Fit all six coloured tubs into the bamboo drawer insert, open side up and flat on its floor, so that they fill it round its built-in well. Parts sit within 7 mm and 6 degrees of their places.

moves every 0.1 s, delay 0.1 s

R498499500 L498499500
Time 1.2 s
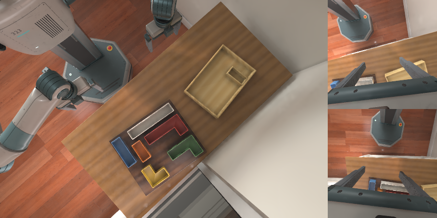C585 R421710282500600500581500558128e361663225 L502713348500600500581500558128e509631431

B500501497
B500502491
B500504481
B500505471
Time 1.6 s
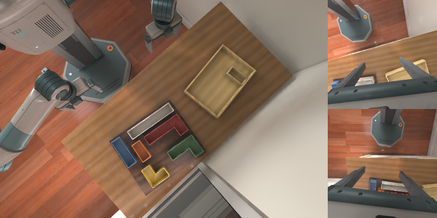C585 R420710281500600500582500557128e360663226 L502713345500600500582500557128e510631429

B499507462
B499509454
B500511445
B500512438
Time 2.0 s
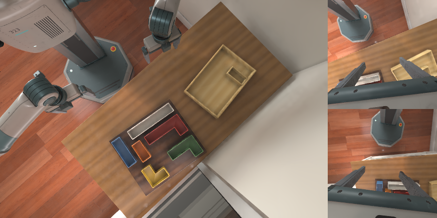C585 R411710276500600500589500546128e346663228 L500713330500600500589500546128e518631415

B500514432
B500515426
R499499501 L499498501 B500515422
B500515419
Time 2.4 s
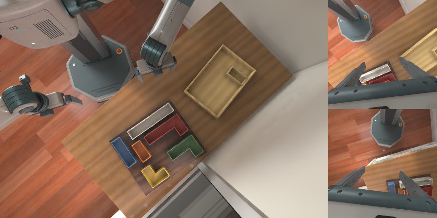C585 R397710272500600500595500530128e323663237 L495713309500600500595500530128e527631386

B500516417
B500517417
B500517417
B500516419
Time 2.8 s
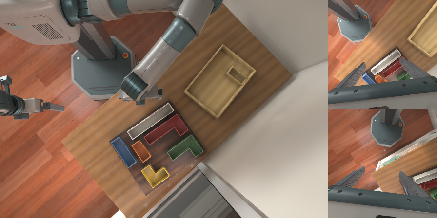C585 R375710269500600500600500503128e297663253 L479713279500600500600500503128e531631349

B500515421
B500514426
B500514431
B499512437
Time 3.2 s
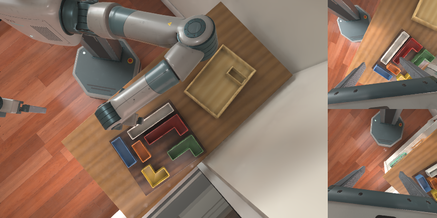C585 R356710272500600500598500481128e276663274 L460713258500600501598500481128e526631314

B499511443
B500510451
B500508460
B500506469
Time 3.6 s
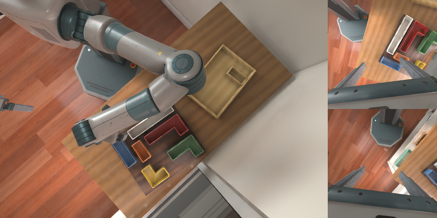C585 R344710276500600500594500465128e265663293 L444713246500600500594500465128e518631289

B500504479
B500502488
L500499502
hold
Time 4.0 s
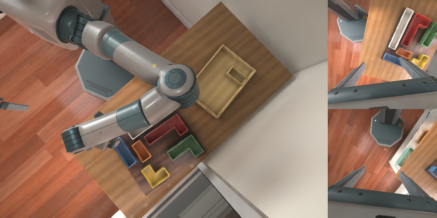C585 R340710278500600500592500460128e261663301 L438713242500600500592500460128e513631280

hold
hold
hold
L501505498500497500460
L503512495500492500460
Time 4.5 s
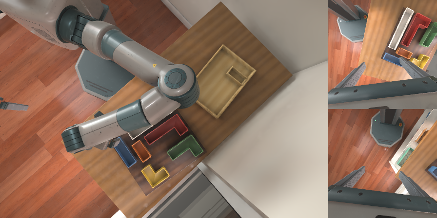C585 R340710278500600500592500460128e261663301 L438713243500600500592500460128e513631280

L506527487500483500460
L509540479500476500460
L512551474500470500460
L513556471499467500465
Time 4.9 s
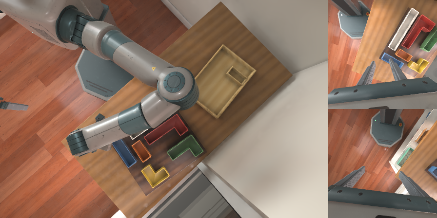C585 R340710278500600500592500460128e261663301 L440720239500600501597500474048e513633278

L514558471499465500500
L513558470499465500500
L514558470499465500500
L513557470499466499500
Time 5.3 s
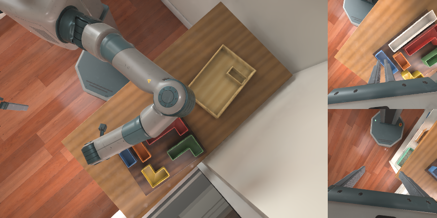C585 R340710278500600500592500460128e261663301 L444739229500600501599500512013e510638271

L512552473499468500500
L511545476498473500500
L508533482498479500500
L505522488499486500500
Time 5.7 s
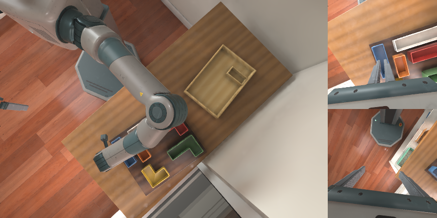C585 R340710278500600500592500460128e261663301 L448757220500600501589499547013e504643263

L502511494499492500500
hold
hold
hold
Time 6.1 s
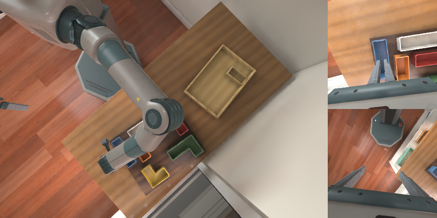C585 R340710278500600500592500460128e261663301 L450763216500600501582500557013e502645261

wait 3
L499497502
hold
hold
L499498502
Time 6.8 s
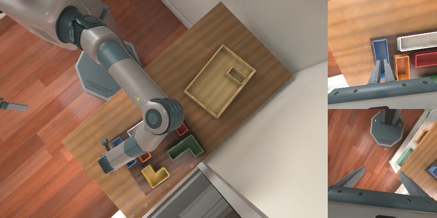C585 R340710278500600500592500460128e261663301 L450763216500600500582500558013e502645261

hold
hold
L500504501
L501510501
L501518501
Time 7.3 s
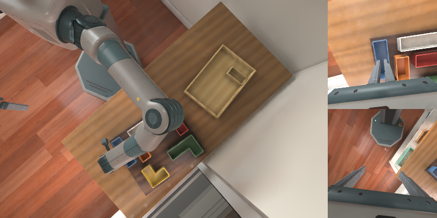C585 R340710278500600500592500460128e261663301 L450764216500600500582500558013e502645261

L500523502
L500522502
L500518502
L500511501
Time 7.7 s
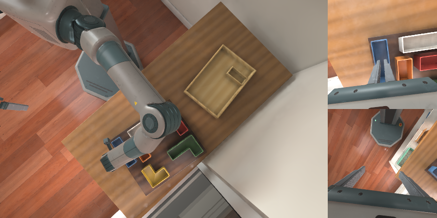C585 R340710278500600500592500460128e261663301 L450771217500600500582500558013e500648258

L500505501499500500517
L499502501
hold
hold
L500499501
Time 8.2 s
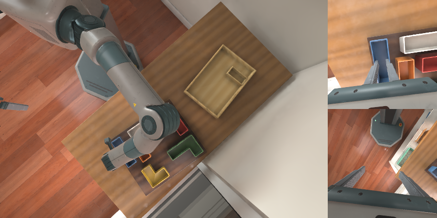C585 R340710278500600500592500460128e261662301 L450773216500600500582500557027e499649257

L500495501
L500490501e505500504
L499479501
L499470502
L499465502
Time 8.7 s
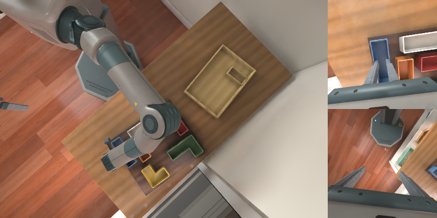C585 R340710278500600500592500460128e261663301 L450771216500600500582500558027e501648258

L500466502
L500473501
L500481501
L500489501
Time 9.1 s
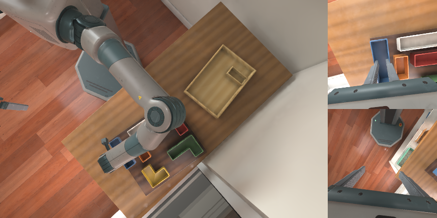C585 R340710278500600500592500460128e261663301 L450760216500600499582500557027e504645262

hold
hold
hold
L506493507500496500500
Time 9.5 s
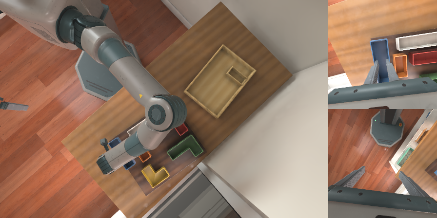C585 R340710278500600500592500460128e261663301 L450758216500600500582500558027e504644263

L514488512500492500500
L525487521500485500500
L534489527500480500500
L538493530500477500500e543527541
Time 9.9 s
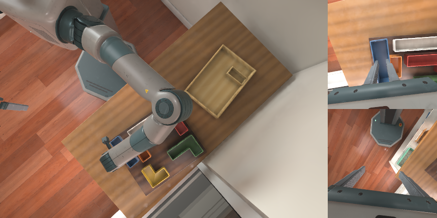C585 R340710278500600500592500460128e261663301 L455755220500600500575500566027e509644268

L532496526500480500500e539535538
L524498521501484500500e531539530
L519499517501488499500e523535524
L517499515501489499500e516523519
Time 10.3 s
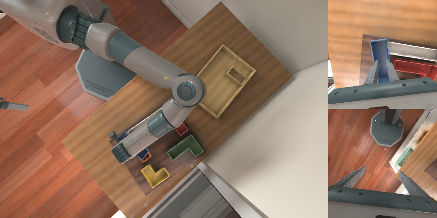C585 R340710278500600500592500460128e261663301 L465754228499600500559501580027e523655281

L516499515500490499500e510506516
L516498515500490499500e505484514
L517498515500490500500
L521498518500488500500
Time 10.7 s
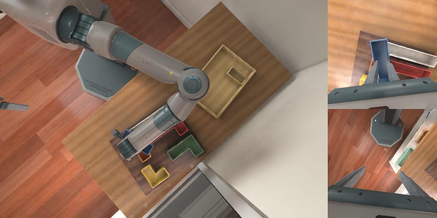C585 R340710278500600500592500460128e261663301 L470754231500600500551500586027e528659287

L531498524500482500500
L542499532500476500500
L552498540500469500500
L558498546500465500500
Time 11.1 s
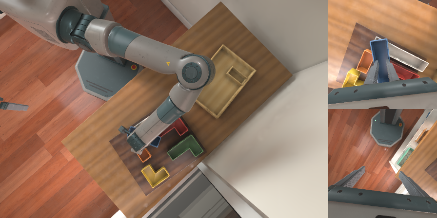C585 R340710278500600500592500460128e261663301 L481755240500600500531500595027e527644294

L563498549500462500500
L565498551501461500500
L566498551501460499500
L566498551501460499500
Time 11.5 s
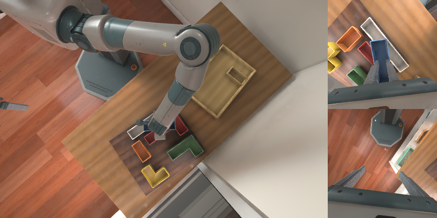C585 R340710278500600500592500460128e261663301 L498754253499600500495500600027e526627308

L566498551500460499500
L565498551500460499500
L566498551500460499500
L566498551501461499500
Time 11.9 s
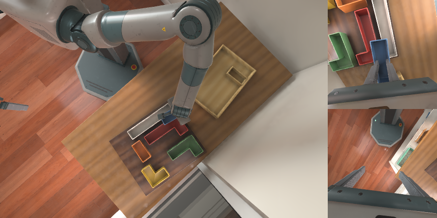C585 R340710278500600500592500460128e261663301 L522754271500600500446500584027e524619321

L566498551501461500500
L565499551500461500500
L565498551500461499500
L565498552500461499500
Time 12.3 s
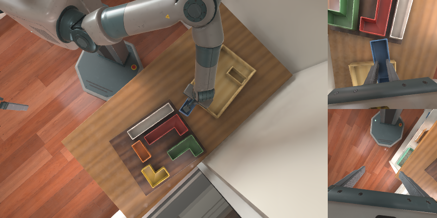C585 R340710278500600500592500460128e261663301 L544754287499600500415499553027e525618333

L565498551501460499500
L566498551501460499500
L565499551501460499500
L565499551500461499500
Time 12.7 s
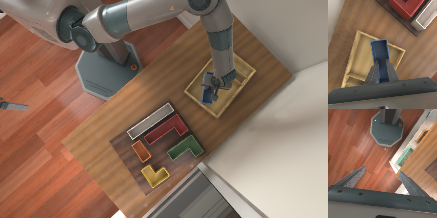C585 R340710278500600500592500460128e261663301 L565754303499600500401499510027e527621343

L565501551500461499500
L565503551500461499500
L565507551500461499500
L565509550501461499500
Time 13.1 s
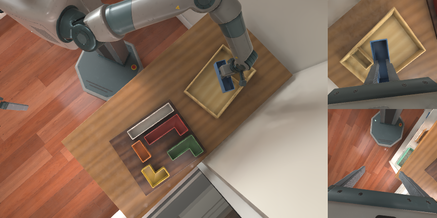C585 R340710278500600500592500460128e261663301 L586755319499600500406499466027e531629350

L561510547501464499500
L554510541501468499500
L542508532500475499500
L529505523500482499500
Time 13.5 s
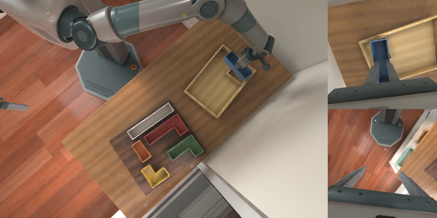C585 R340710278500600500592500460128e261663301 L606759334499600500427499432027e536643351

L517503514501489499500
hold
hold
hold
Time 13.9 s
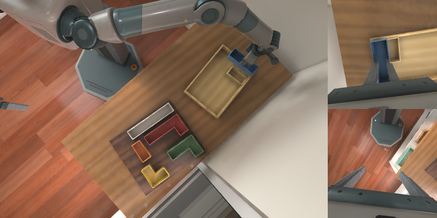C585 R340710278500600500592500460128e260663301 L612760338499600500436499423027e539651351

hold
L500501502499500499500
L500504502
L500507502499500499500
L500510501
